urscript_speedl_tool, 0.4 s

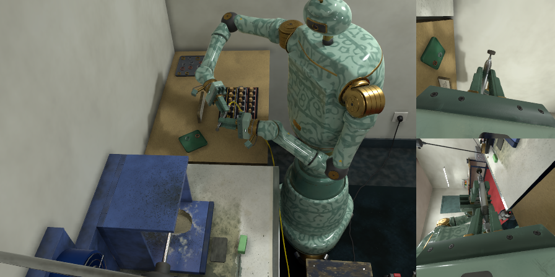R -39 1138 1248, 39 29 -87, -39 91 12, 16. L -54 1140 1180, -95 1 31, 0 -100 0, 15. Base. Camera 1358, -7 72 69, 100 10 0

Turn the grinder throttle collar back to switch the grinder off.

speedl(in_tool([0.001, -0.001, 0.000, 0.00, 0.00, 0.00]), a=5) # right
rq_move(255) # right
speedl(in_tool([0.000, 0.000, 0.000, 0.00, 0.00, 0.00]), a=5) # left
rq_move(255) # left
set_base([0.000, 0.000, 0.000])
